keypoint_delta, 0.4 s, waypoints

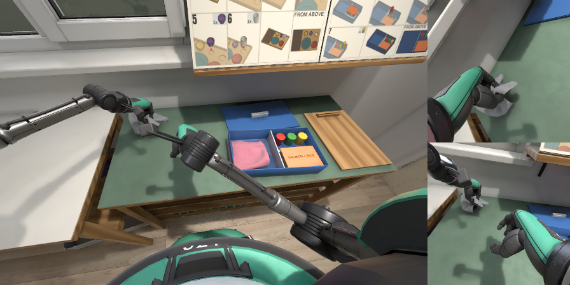R -120 408 278, -49 87 7, 10 -2 99, 23, tips 15 20 124, 15 74 125, 6 43 74, -10 41 65, -21 39 60. L -265 467 446, -4 100 2, -39 0 -92, 0, tips 16 -40 123, 16 -55 124, 6 -45 62, -10 -43 55, -22 -42 51. Base. Head -8 49. Camera 568, 1 81 59, 100 -1 0

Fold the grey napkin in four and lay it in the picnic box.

R476523527457469519462470509t500501500i500499500m500500500r500499501l501500500 L469484447567493477563493479t502484494i503516493m500500500r500500500l501501500 B500500500 E499499
